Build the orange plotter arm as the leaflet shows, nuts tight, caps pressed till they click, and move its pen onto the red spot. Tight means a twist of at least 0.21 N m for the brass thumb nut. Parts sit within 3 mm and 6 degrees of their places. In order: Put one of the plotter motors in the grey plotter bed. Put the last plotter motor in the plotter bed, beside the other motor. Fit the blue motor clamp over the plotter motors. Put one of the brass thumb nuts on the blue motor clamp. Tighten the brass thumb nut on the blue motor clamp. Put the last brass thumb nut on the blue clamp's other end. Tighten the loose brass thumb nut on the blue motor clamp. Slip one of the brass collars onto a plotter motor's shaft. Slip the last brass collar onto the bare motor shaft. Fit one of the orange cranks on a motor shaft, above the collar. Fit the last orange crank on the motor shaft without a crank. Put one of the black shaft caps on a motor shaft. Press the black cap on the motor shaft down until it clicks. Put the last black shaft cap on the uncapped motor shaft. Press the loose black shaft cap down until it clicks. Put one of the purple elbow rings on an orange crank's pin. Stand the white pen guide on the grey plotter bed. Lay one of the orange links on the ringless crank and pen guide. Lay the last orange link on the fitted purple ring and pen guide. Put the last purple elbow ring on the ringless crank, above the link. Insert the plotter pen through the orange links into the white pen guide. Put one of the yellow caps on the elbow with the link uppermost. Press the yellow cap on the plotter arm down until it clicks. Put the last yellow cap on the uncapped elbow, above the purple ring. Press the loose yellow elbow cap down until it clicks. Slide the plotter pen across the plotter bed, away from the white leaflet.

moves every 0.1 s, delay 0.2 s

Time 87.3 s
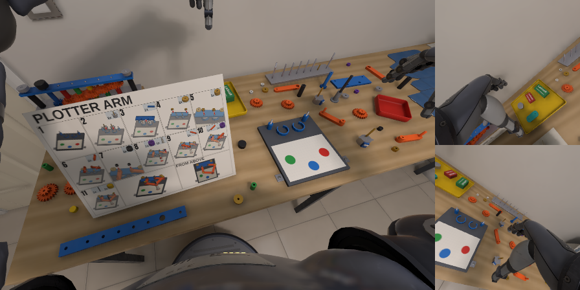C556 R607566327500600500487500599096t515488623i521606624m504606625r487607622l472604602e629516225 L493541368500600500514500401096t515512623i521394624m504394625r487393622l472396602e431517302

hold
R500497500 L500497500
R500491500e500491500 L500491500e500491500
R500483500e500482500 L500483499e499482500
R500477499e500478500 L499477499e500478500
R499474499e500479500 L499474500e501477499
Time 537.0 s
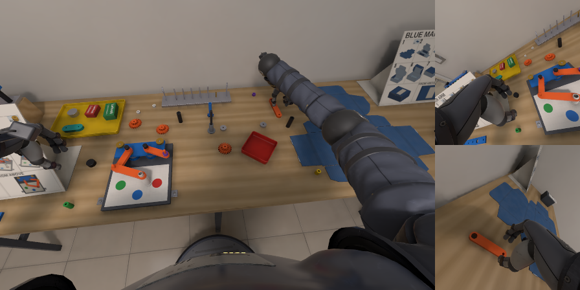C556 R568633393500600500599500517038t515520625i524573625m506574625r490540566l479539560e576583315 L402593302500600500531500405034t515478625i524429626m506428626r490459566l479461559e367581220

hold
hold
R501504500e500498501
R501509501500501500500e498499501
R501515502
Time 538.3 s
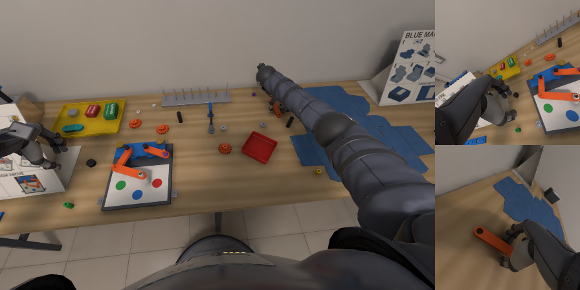C556 R569644394500600500599500516038t515521624i524573625m506574625r490540566l479539560e573585315 L402593302500600500531500405034t515478625i524429626m506428626r490459566l479461559e367581220

R501502500t500505500i500495500m500495500
R501500500
Rt500506500i500495500m500495500
Rt500505500i500495500m500495500
Rt500505500i500495500m500495500
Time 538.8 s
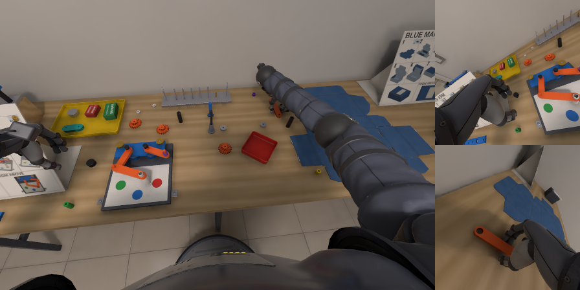C556 R568644394500600500599500516032t515523625i524570625m506570625r490540566l479539560e573585315 L402593302500600500531500405034t515478625i524429626m506428626r490459566l479461559e367581220

Rt500505500i500495500m500495500 L500500500
Rt500505500i500495500m500495500
Rt500501500i500497500m500495500
Rt501507498i500498499m500498499
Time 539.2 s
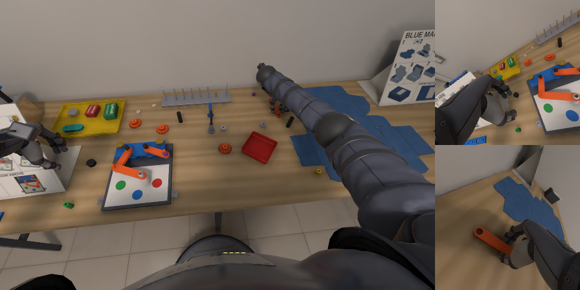C556 R569644394500600500599500516022t515527625i524564626m506564625r490540566l479539560e573585315 L402593302500600500531500405034t515478625i524429626m506428626r490459566l479461559e367581220

Rt501512496i499496498m500497497r500500497l500500498
R500500500t502518495i499494498m500495497l501500497
R500499500t501515496r500500497
R500497500i499493498m500493498r500500497l501501498
R498492498500499500500r500500497l501500498
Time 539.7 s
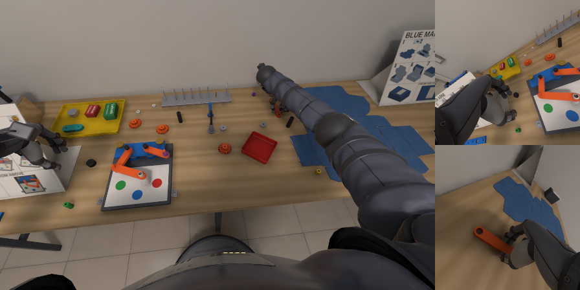C556 R569644394500600500599500516020t515529624i524564625m506564625r490540563l479540557e573585314 L401593302500600500531500405034t515478625i524429626m506428626r490459566l479461559e367581219

R494485497500497500500l500500498
R486473493500492500500r500500497l500500498
R479462489500488501500
R474456485500485501500m499493497r500501497l500501498e520490498
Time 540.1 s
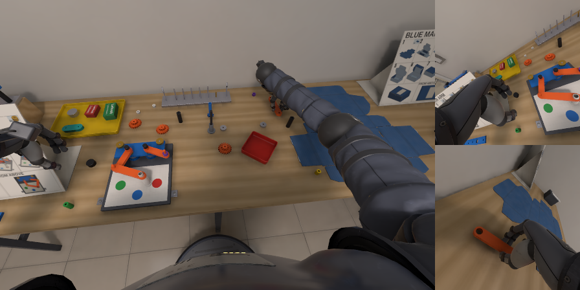C556 R567639392500600500598500520020t515529624i524563625m507563625r490540560l479540555e575585314 L401593302500600500531500405034t515478625i524429626m506428626r490459566l479461559e367581219

R469453483500482500500
R467453482499481500500
R467456481499481500500r500501499l500501498
R463464480499479500500
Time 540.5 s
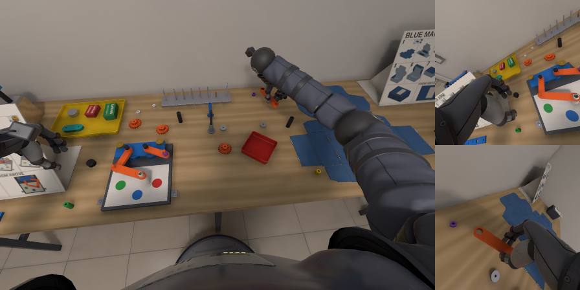C556 R554619386500600501590500543019t515529624i524563625m506563625r490541557l478541553e583581313 L401593302500600500531500405034t515478625i524429626m506428626r490459566l479461559e367581220

R458474477499476500500e500493503
R453486475500473500500r499501499e498497502
R450495473499471501500e495502501
R448499472499470501500e492505501
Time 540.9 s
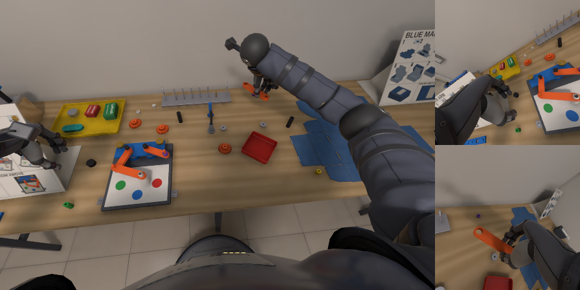C556 R537605376500600501570499571019t515529624i524563625m506563625r490542557l478542551e584577314 L401593302500600500531500405034t515478625i524429626m506428626r490459566l479461559e367581220

R448500471500470500500e490504502
R448501471500470500500e489503503
R448500471499470501500e485502504
R448500472499470501500e483503504
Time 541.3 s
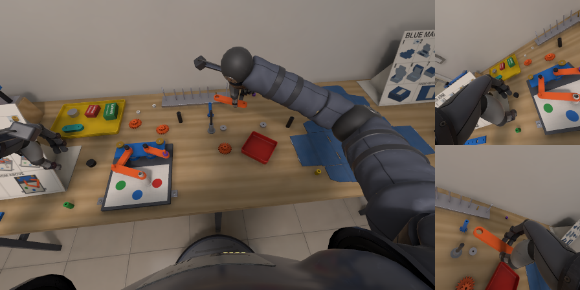C556 R514605364501600501531499595019t515529624i524563625m506563625r490542556l478542551e581579315 L401593302500600500531500405034t515478625i524429626m506428626r490459566l479461559e367581219

R448500472500470501500e480501505
R448500471500470500500e478500505
R448500472500470500500e476500505
R449504472499471501500e476502503
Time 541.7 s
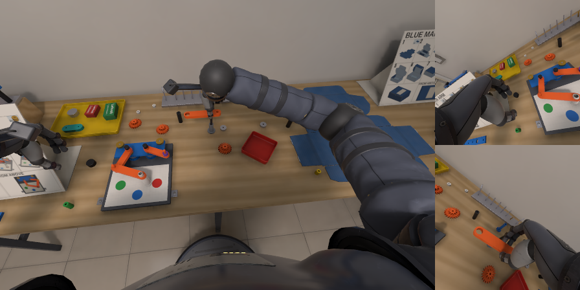C556 R491605351500600500485500599019t515529624i524563625m506563625r490542556l478542551e573580317 L401593302500600500531500405034t515478625i524429626m506428626r490459566l479461559e367581220

R450508472499471501500e475503502
R450512473500471501500
R452516474500473501500
R459517478500477501500
